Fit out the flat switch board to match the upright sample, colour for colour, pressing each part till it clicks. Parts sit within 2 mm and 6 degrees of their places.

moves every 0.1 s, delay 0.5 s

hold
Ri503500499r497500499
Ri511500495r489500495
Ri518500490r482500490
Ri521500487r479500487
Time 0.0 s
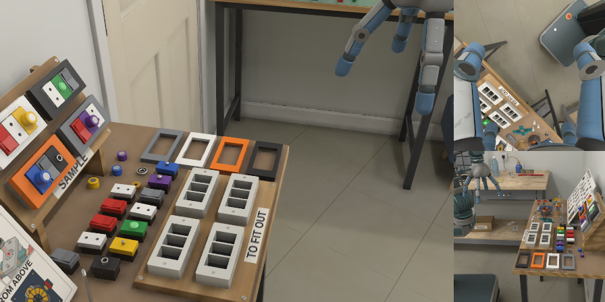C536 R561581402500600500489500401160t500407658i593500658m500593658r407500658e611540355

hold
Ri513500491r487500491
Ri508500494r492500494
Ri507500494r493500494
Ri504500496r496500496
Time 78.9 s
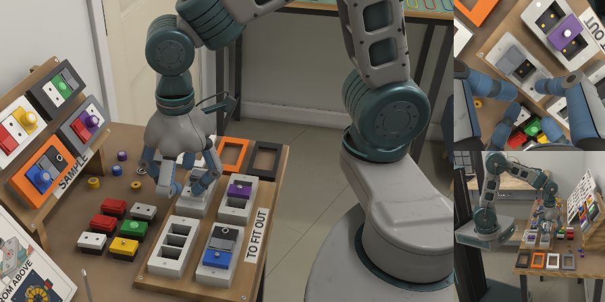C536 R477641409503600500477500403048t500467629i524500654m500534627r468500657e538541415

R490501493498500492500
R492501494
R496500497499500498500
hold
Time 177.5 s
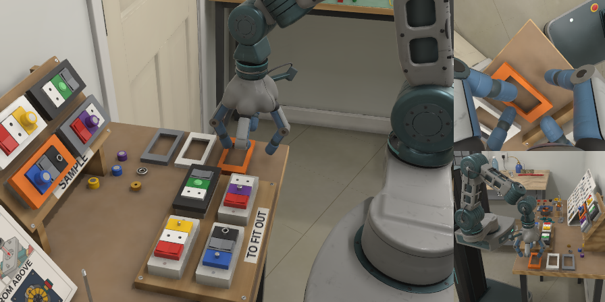C536 R507647450500600500478500402048t500467629i543500658m500534627r457500657e561541424

hold
R500507500
R500513500
R500516500
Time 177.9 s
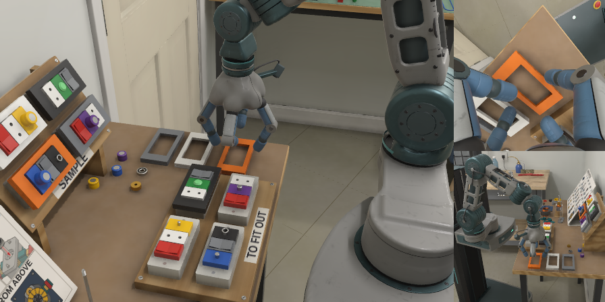C536 R502646451500600500478500402048t500467629i543500658m500534627r457500657e557542425

R500514500
R500508500
hold
hold
Ri495500500r505500501
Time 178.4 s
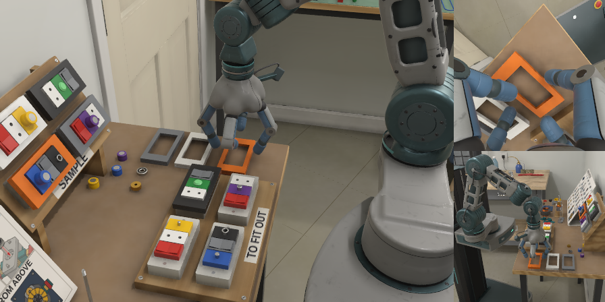C536 R502649451500600500478500402048t500467629i543500658m500534627r457500657e556543426

Rr504500501
Rr504500501
Ri495500500r506500500
Ri495500500r506500500
Ri495500500r506500499
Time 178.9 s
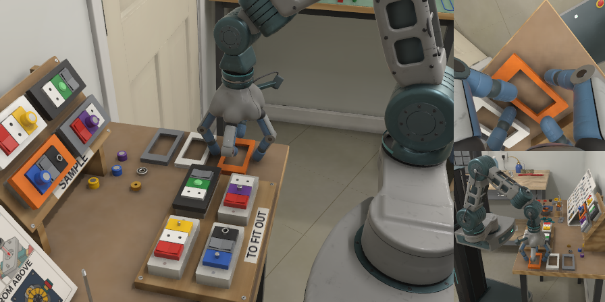C536 R502652451500600500478500402048t500467629i543500658m500534627r457500657e554543427

Ri495500500r507500499
Ri494500500r508500498
Rr509500498
R501501499i492500498
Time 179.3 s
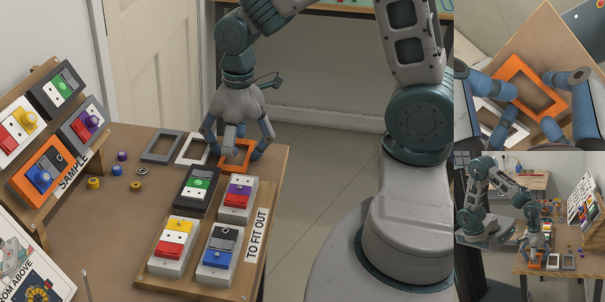C536 R502652451500600500478500402048t500467629i538500658m500534627r461500658e554543427

Ri491500497r509500497
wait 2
R500491501
R499480500
R499465495
R499458488501500501500
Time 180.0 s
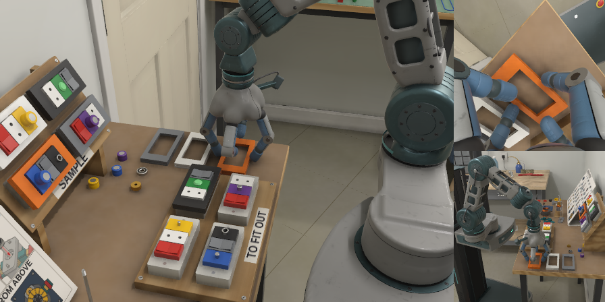C536 R502652451500600500478500402048t500467629i537500659m500534627r463500659e554543426

R497464472
R496478456501500501500
R495491446
R495498442501500501500
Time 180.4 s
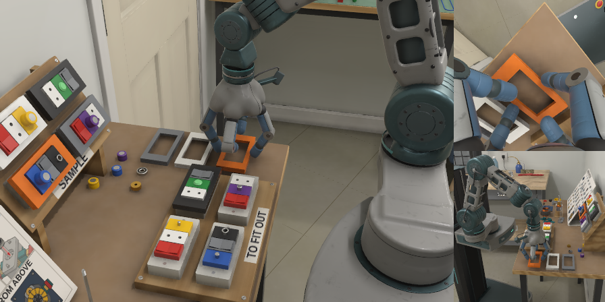C536 R502648451500600500478500402048t500467629i537500659m500534627r463500658e556542426

R494501442
R494502442500500501500
R495502442500500501500
R495501442501500501500e489501494
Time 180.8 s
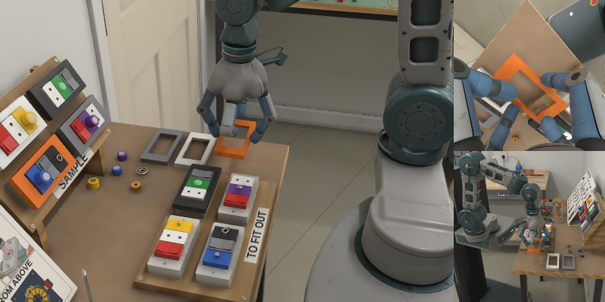C536 R501635440498600502478501403048t500467629i537500659m500534627r463500658e565539419

R495501441
R496502442500500501500
R495502448
R495502456500500501500
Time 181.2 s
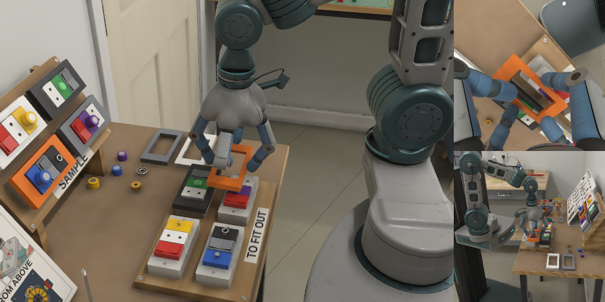C536 R499634416496600504477503403048t500467629i537500659m500534627r463500658e566538417

R497502468
R498502480
R499502491
hold
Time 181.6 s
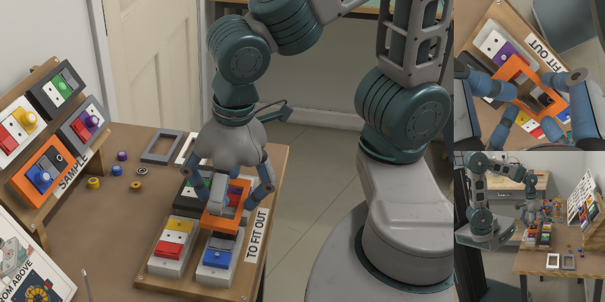C536 R497635392495600506477504403048t500467629i537500659m500534627r463500658e560539414

hold
hold
hold
hold
